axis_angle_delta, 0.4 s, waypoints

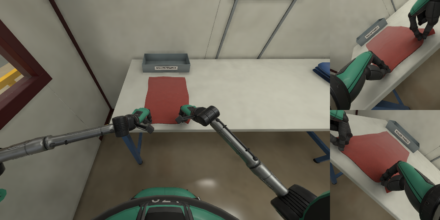R 478 -95 817, 6 12 -99, 96 25 9, 0, tips 14 43 124, 23 52 126, 5 57 124, -10 43 56, -22 42 51. L 467 86 816, 19 -16 -97, -94 26 -22, 0, tips 15 -52 121, 24 -45 124, 6 -53 125, -10 -40 58, -21 -40 53. Base. Head 0 46. Camera 113 0 1340, 64 0 -77, 0 -100 0

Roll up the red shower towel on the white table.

right position: 0.0 0.0 -0.1; rotation: -0.21 0.81 -0.54 0.1; thumb: 0.8 4.3 -2.7; index: -0.6 -2.3 -1.2; middle: 0.0 -1.9 -1.0; ring: 0.0 0.0 0.0; little: 0.0 0.0 0.0
left position: 0.1 0.0 0.8; rotation: 0.28 0.95 0.15 3.2; gripper: 6.3; thumb: 0.1 4.7 0.3; index: 0.0 -4.0 0.1; middle: 0.0 -3.2 0.0; ring: 0.0 -0.1 0.7; little: 0.0 0.0 0.4
